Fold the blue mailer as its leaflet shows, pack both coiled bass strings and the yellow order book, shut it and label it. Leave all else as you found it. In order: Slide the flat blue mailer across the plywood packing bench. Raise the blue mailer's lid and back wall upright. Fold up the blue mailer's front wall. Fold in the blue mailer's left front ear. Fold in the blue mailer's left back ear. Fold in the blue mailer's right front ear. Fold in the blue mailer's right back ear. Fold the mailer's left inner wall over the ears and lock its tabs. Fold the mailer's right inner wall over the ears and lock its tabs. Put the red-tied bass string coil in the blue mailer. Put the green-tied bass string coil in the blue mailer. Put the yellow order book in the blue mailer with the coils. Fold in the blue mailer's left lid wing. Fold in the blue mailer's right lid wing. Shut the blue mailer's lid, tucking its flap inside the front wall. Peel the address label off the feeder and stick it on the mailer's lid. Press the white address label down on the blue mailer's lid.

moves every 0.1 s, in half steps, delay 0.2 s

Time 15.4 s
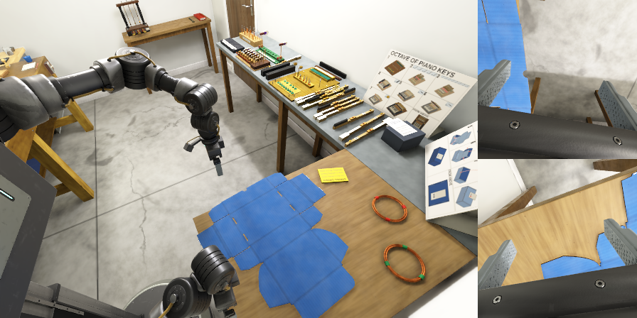C547 R471687291500600500468500595110e415654242 L459671403500600500469500595110e409576425

hold
B500500502
B500500506
B500500513
B501500519
B501500526
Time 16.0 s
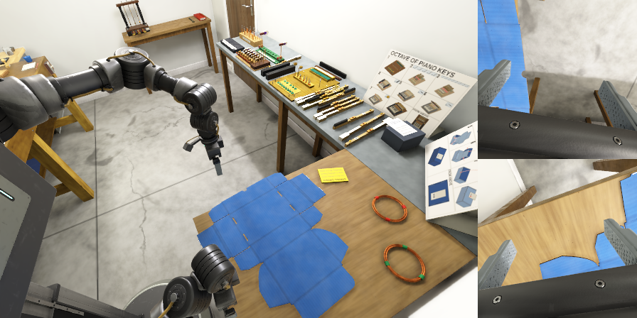C547 R471687293500600500467500594110e416654243 L457671404500600500467500594110e407576425

L498500502 B501500532
R500500502 B501500538
B502500543
L498500500 B502500549
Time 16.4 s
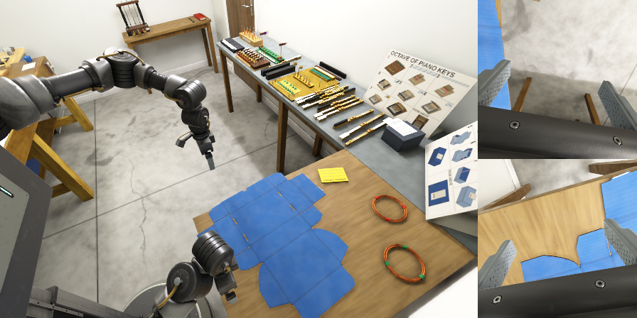C547 R470687304500600500459500591110e419654249 L446671413500600500459500591110e394576430

B502500554
B502500559
B502500564
B502500569
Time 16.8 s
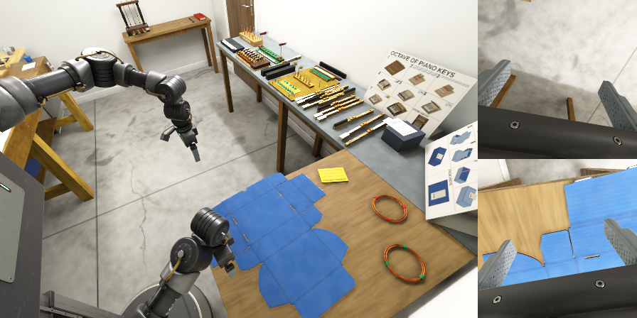C547 R466687321500600500445500584110e424654259 L426671426500600500445500584110e371576434

R498500502 B502500572
L498498500 B503500576
B503500578
B503500582
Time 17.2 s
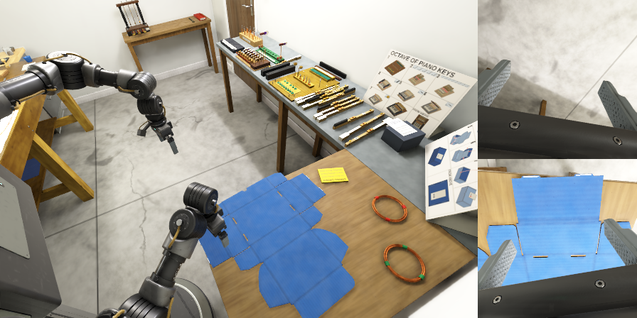C547 R456687343500600500429500570110e429654274 L395671437500600500429500570110e340576434

B503500585
R498498498 L498500500 B503500585
B503500588
B503500588
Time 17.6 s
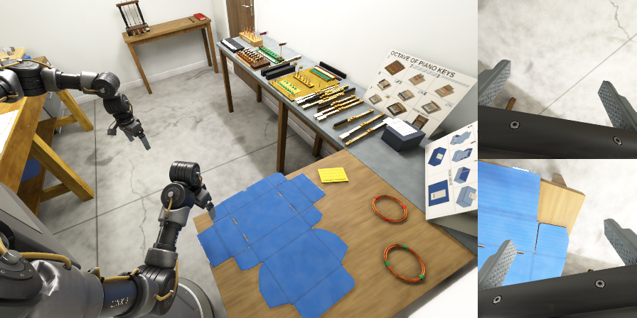C547 R439687366500600500414500551110e429654292 L357671442500600500414500551110e305576426

B503500588
R500500500 B503500589
B503500588
B503500587
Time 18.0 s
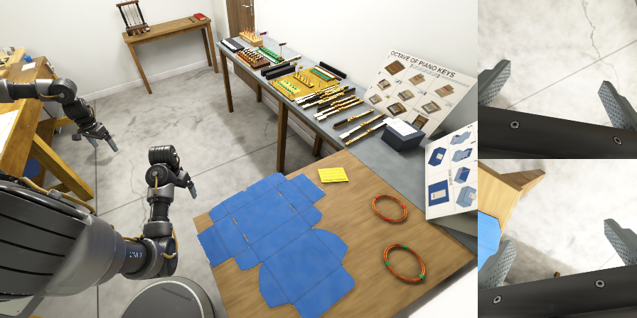C547 R416687385500600500404500527110e425654311 L317671437500600500404500527110e271576408

B503500586
B503500583
B503500582
B503500579
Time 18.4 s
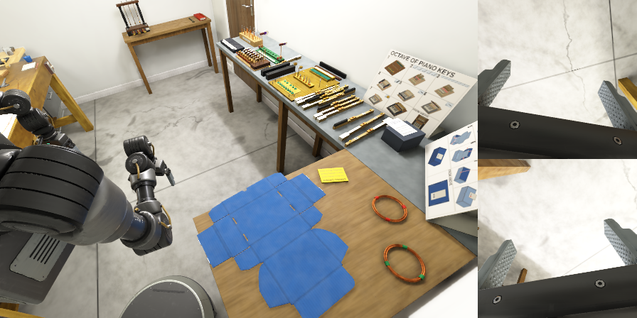C547 R390687397500600500400500502110e417654327 L281671423500600500400500503110e243576383

B503500576
B503500571
B503500568
B502500563
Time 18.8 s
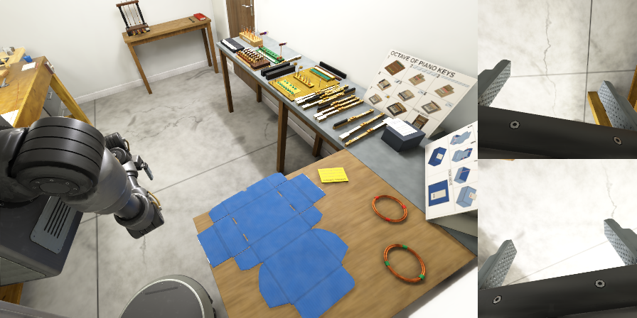C547 R364687402500600500402500480110e407654340 L252671403500600500402500480110e224576356

B502500560
L502498500 B502500553
R502500500 B502500548
L502500502 B501500542
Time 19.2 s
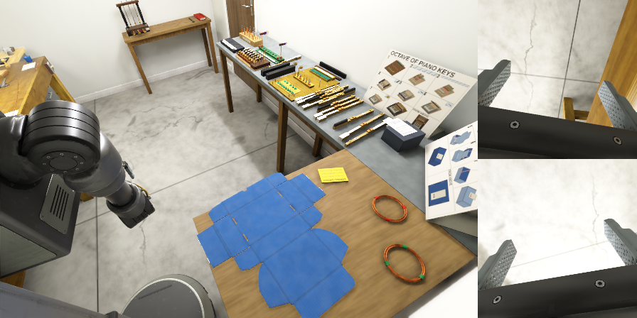C547 R344687401500600500407500463110e396654348 L233671383500600500407500463110e214576332

R504500500 B501500537
B501500531
L502498500 B501500525
L502500502 B501500518
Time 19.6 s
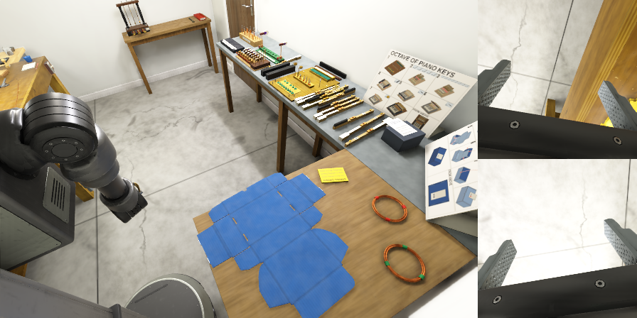C547 R332687399500600500412500453110e390654352 L223671369500600500412500453110e210576316

R502500502 L502500504 B501500512
hold
B502500499
B506500493
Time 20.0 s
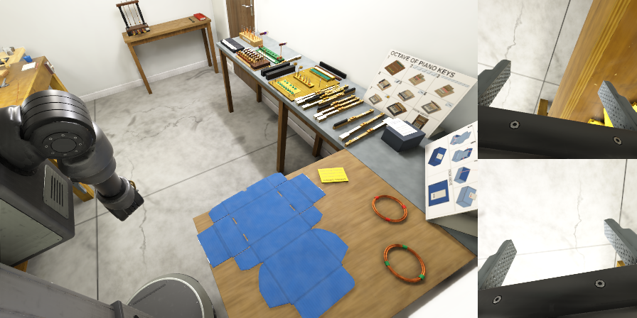C547 R327687398500600500414500450110e387654354 L220671364500600500414500450110e209576311

B511500487
B517500481
L500502504 B522499476
R500502504 B527499471
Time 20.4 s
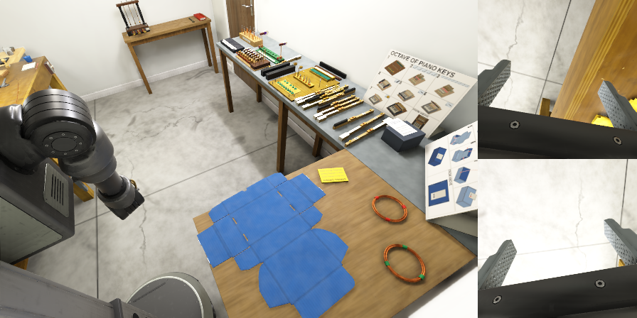C547 R329687403500600500412500453110e387654356 L221671372500600500412500453110e208576319

L502500504 B532499466
B538499461
B542498456
B546498450
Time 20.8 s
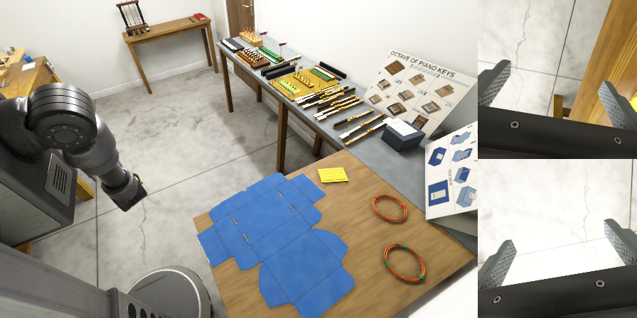C547 R335687417500600500408500462110e388654365 L224671397500600500408500462110e206576346

R502502502 L502502504 B550497445
B553497442
B558497438
B561496436
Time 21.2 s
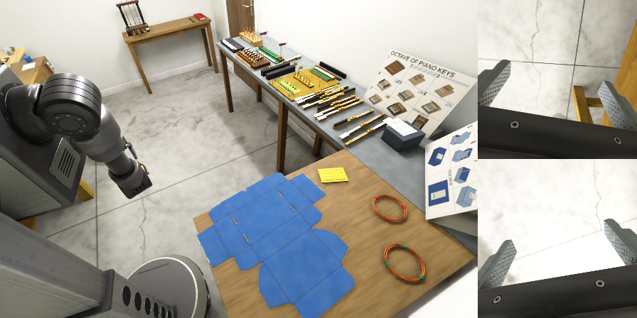C547 R346687438500600500403500477110e391654378 L235671437500600500403500477110e208577389

B564496430
L504500504 B566495427
R504500502 B570495425
B572495422
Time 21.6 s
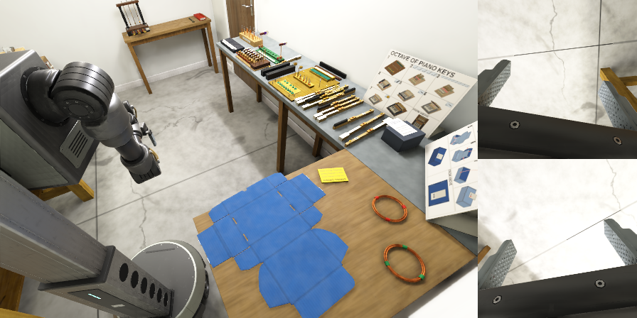C547 R365687462500600500400500497110e397654394 L256671483500600500400500497110e220577441

B573494422
B574494418
B576494418
B577494419
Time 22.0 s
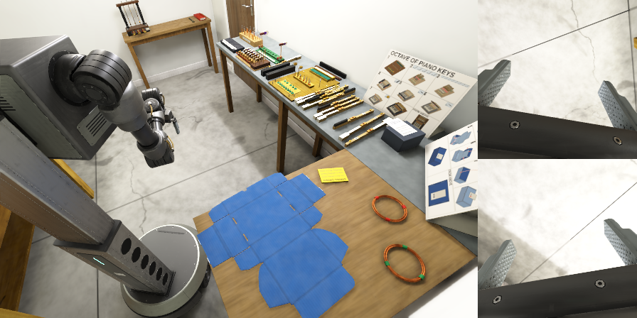C547 R394687484500600500402500521110e408654411 L292671531500600500402500521110e248576499

B577494417
B577493416
L502498498 B577493416
B576493419
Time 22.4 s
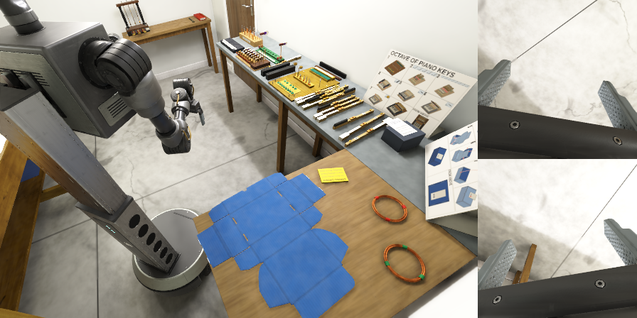C547 R428687500500600500410500544110e424654425 L341671570500600500410500544110e290576550

B575494421
B574494422
B571494425
B568494427
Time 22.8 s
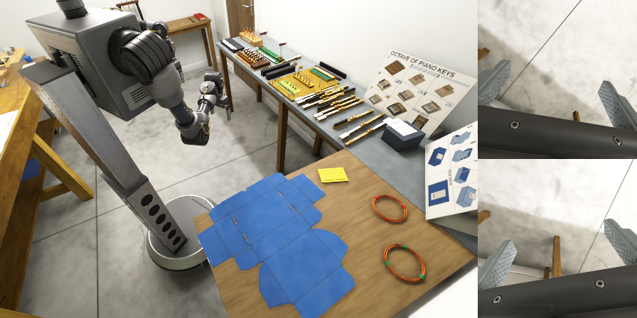C547 R465687507500600500424500564110e442654435 L397671596500600500424500565110e343576588

B566495432
B563495436
L498498498 B560496439
B557496441
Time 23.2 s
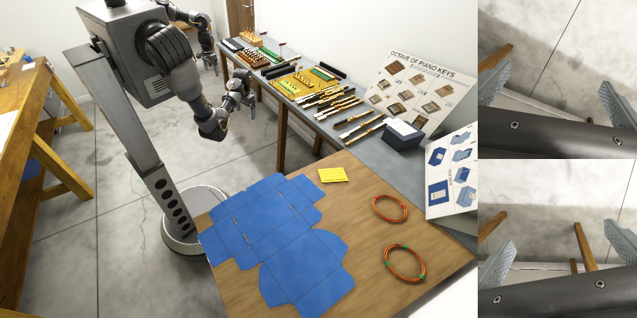C547 R498687504500600500439500580110e460654440 L451671606500600500439500580110e397576610

B554497447
L498498498 B549497451
B545498456
B541498461
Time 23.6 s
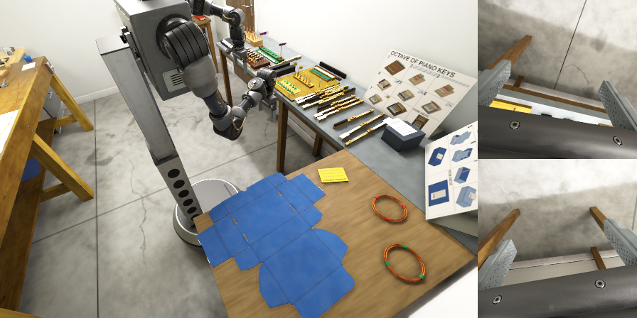C547 R524687497500600500455500589110e476654440 L496671606500600500455500589110e443576620

R496498500 B536499466
B531499471
B526499476
L496498500 B522499481
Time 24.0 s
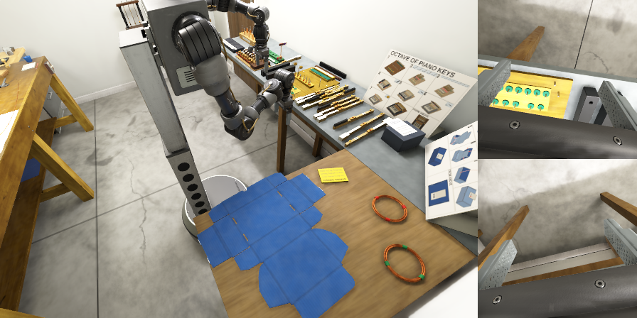C547 R541687490500600500466500594110e486654440 L526671601500600500466500594110e475576622

B516500486
R496498500 L496498502 B511500491
R496498502 B506500495
hold
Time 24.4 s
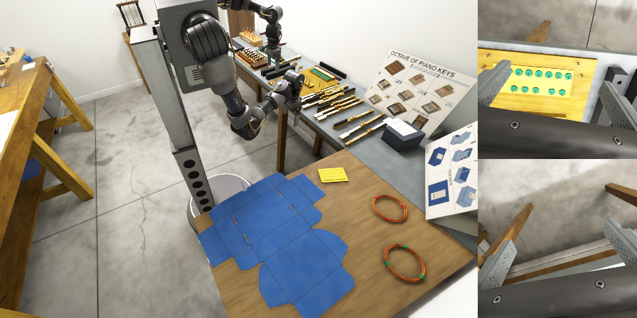C547 R549688487500600500470500595110e491654439 L539671599500600500470500595110e489576622

hold
L498500498
hold
hold
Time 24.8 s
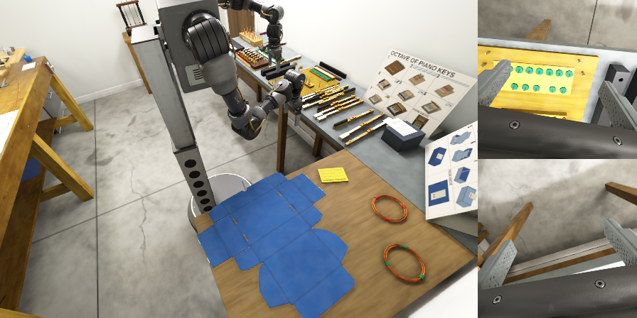C547 R549687488500600500470500595110e492654439 L539671599500600500470500595110e489576622

hold
hold
hold
hold
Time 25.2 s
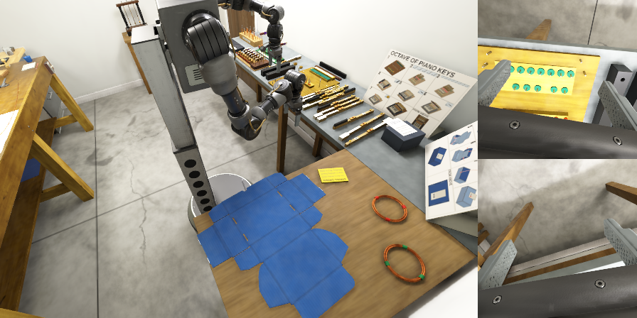C547 R549687487500600500470500596110e492654439 L540671599500600500471500596110e490577622

B500500496
B501500490
B502500482
B502500474
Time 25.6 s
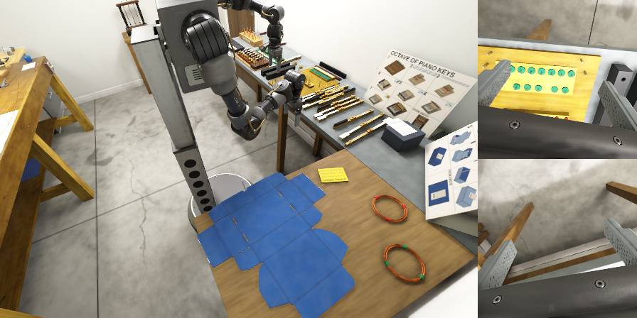C547 R549687486500600500472500596110e491654438 L541671598500600500472500596110e492577621

B502500467
R500500498 L502500496 B503500459
B503500453
R500500496 B504500447
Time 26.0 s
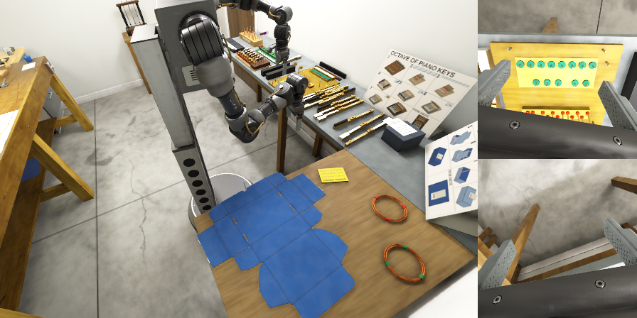C547 R550687475500600500481500598110e488654434 L553671587500600500481500598110e506577615

B504500441
B505500436
B505500431
L500498498 B505500426
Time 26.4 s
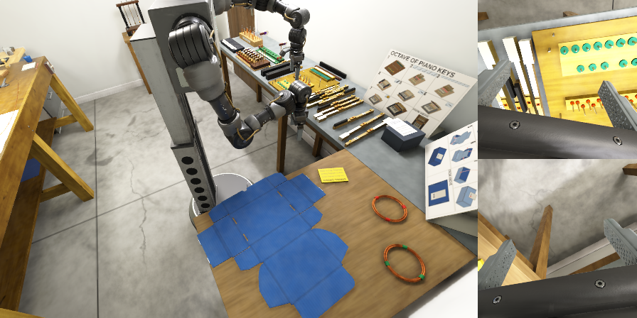C547 R549687456500600500498500600110e481654426 L571671566500600500498500600110e529577602

B505499422
B506499418
B506499417
L500500498 B506499416
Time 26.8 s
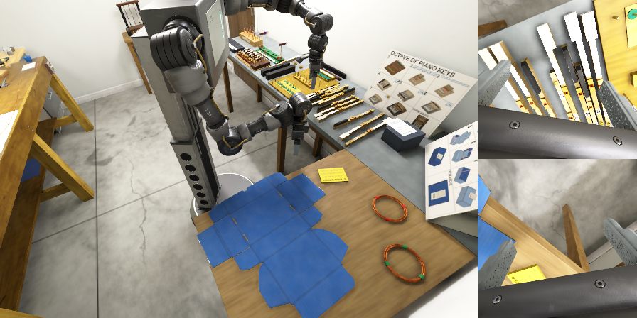C547 R543687431500600500520500598110e470654417 L589671533500600500520500598110e557577577

B506499414
B506499413
R498500498 B506499414
B506499415
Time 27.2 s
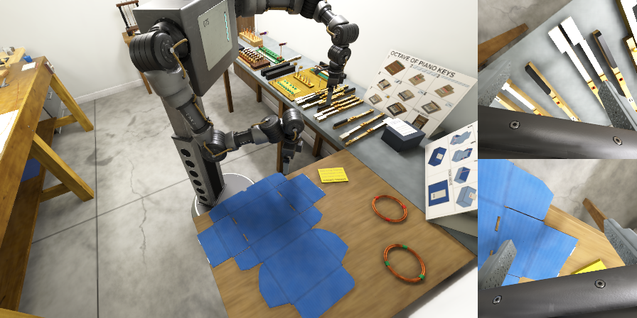C547 R531687406500600500544500590110e456654411 L601671493500600500544500590110e580577544

B506499418
B505499420
B505499421
B505499425
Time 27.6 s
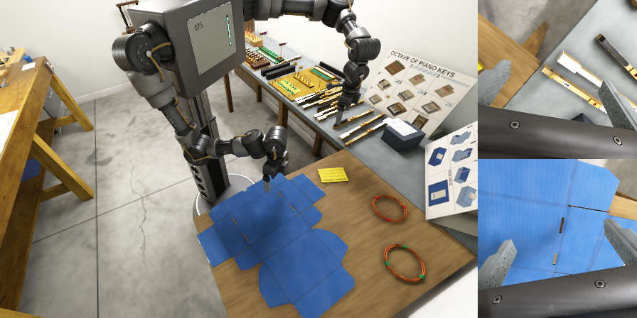C547 R512687385500600500565500576110e441654408 L601671453500600500565500576110e594577508

B505499431
B505499434
B504499440
R502500502 B503499447
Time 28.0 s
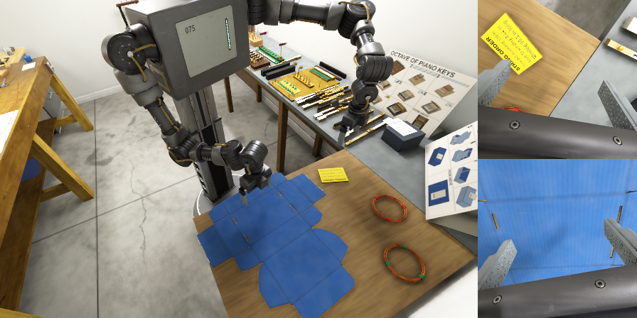C547 R493687372500600500579500561110e428654409 L594671419500600500579500561110e598577474

L500498504 B503499452
B503499458
L502500502 B502499466
B501499474
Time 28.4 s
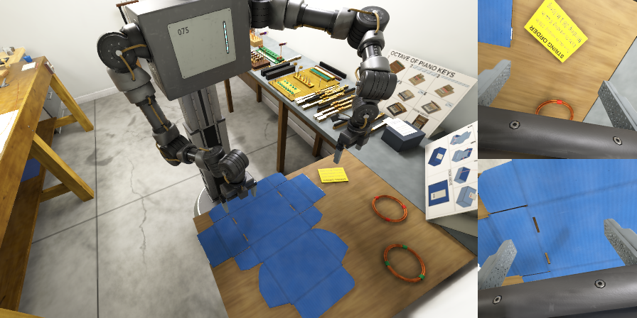C547 R478687365500600500587500549110e420654411 L585671397500600500587500549110e598577451

B501499481
R502498502 L500498504 B501499488
hold
L502500502
